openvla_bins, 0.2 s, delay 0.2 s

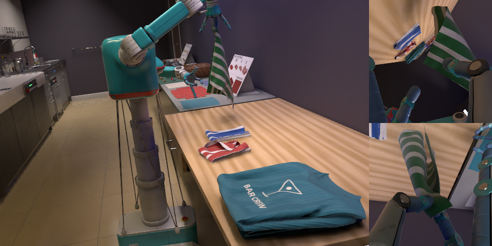R 165 -496 1774, 16 89 43, 33 -45 83, 0, tips 0 -4 119, 83 0 119, 0 4 120, -79 0 121. L 80 -243 2056, 52 44 -74, 86 -23 46, 46, tips 0 30 123, 96 0 109, 0 -30 123, -96 0 108. Base. Camera 1357, -11 -95 -29

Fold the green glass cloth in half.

127 127 128 132 150 139 1 128 128 128 128 128 128 128 128 128 128 128 128 128 128 128 128 128 128 94 128 128 128 128 128 128 128 128 128 128 128 128 128 128 128
